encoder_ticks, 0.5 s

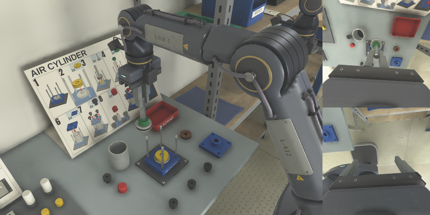R joints -33 -5 -20 110 -21 80 18, 329 -235 207, 0 0 -100, 0 -100 0, 110. L joints -24 41 -28 56 -3 87 3, 577 190 207, 1 0 -100, 0 -100 0, 15. Torso joints 424. Base. Camera 141 588 650, 53 -58 -62, -74 -67 -1
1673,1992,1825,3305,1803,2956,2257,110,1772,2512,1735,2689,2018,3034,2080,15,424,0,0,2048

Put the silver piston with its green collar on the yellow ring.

1674,1993,1825,3305,1804,2955,2256,110,1686,2369,1714,2878,1970,2998,2118,0,424,0,0,2048
